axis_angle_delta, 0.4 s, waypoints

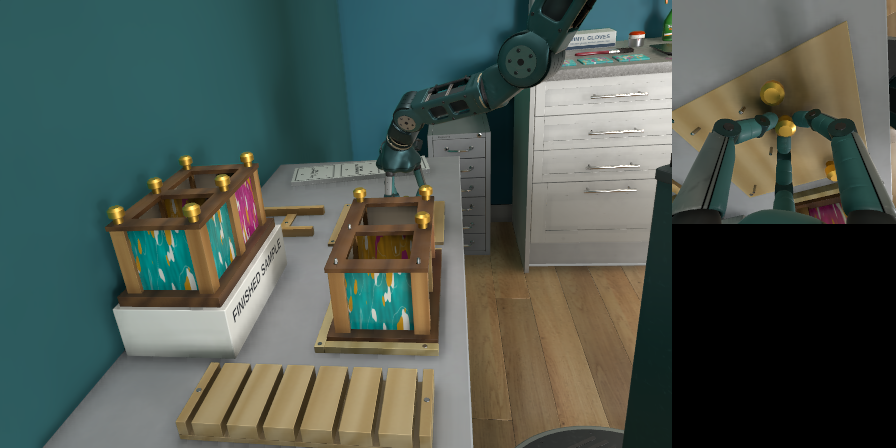R 507 200 29, 0 0 -100, -100 -5 0, 21, tips 0 -17 152, 18 10 152, -16 9 152. Base. Camera -560 735 525, 86 -30 -40, -37 -92 -11

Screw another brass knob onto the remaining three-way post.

position: -0.7 0.7 2.4; rotation: -0.14 0.03 0.99 1.8; gripper: 0.6; thumb: 0.0 0.7 -0.3; index: -0.9 -0.5 -0.4; middle: 0.6 -0.3 -0.3
base: 0.0 0.0 0.0
